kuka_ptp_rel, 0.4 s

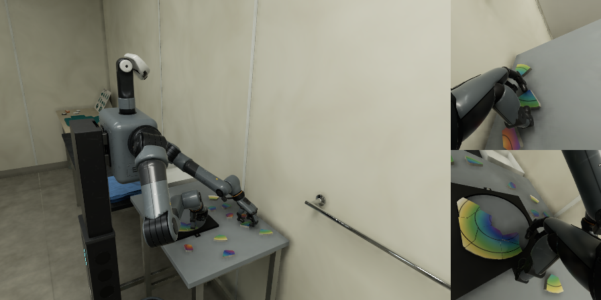R joints -16 54 -51 133 2 -44 27, 307 -108 42, -2 2 -100, 76 64 0, 29, tips 17 15 108, 27 77 109, 6 43 74, -13 40 66. L joints 48 2 -72 57 39 -37 14, 550 -183 7, 0 0 -100, -56 83 -1, 17, tips 15 -22 108, 26 -68 109, 6 -44 67, -13 -40 59. Torso joints 805. Base. Camera -241 -1179 854, 51 79 -34, 85 -53 4

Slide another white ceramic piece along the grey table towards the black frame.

R: PTP_REL {A1 11.25, A2 19.97, A3 1.88, A4 -4.09, A5 27.86, A6 15.74, A7 -12.07}
R: GRIP(28.8)
L: PTP_REL {A1 0.50, A2 2.65, A3 0.33, A4 5.12, A5 1.87, A6 -2.45, A7 -1.99}
L: GRIP(0.0)
L: SET_thumb({thumb_x 0.6, thumb_y -1.1, thumb_z -0.3})
L: SET_middle({middle_x 0.0, middle_y 0.0, middle_z -2.4})
L: SET_ring({ring_x 0.0, ring_y -0.5, ring_z -1.0})
